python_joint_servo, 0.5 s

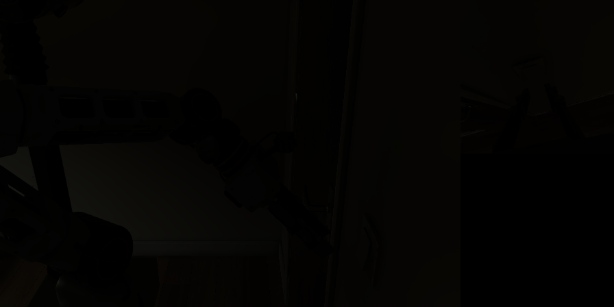R joints -61 -43 -35 142 117 -49 62, 408 -3 1169, 69 -4 -72, -4 -100 1, 40. Torso joints 366. Camera 291 -582 1584, -3 91 -42, 100 3 -2
arm.servo_j([-1.072, -0.744, -0.611, 2.479, 2.047, -0.848, 1.075])
arm.gripper.move(0.040)
torso.move(0.366)

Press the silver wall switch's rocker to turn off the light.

arm.servo_j([-1.061, -0.824, -0.507, 2.472, 2.154, -0.987, 1.029])
arm.gripper.move(0.122)
